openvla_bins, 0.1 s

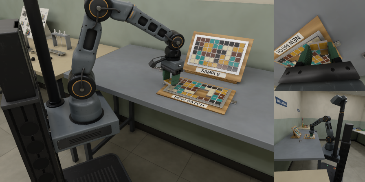R 159 -55 979, 1 87 50, -55 -42 72, 48. Base. Camera 500, -1 -87 -50

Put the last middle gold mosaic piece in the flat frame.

149 134 120 127 116 121 103 128 128 128
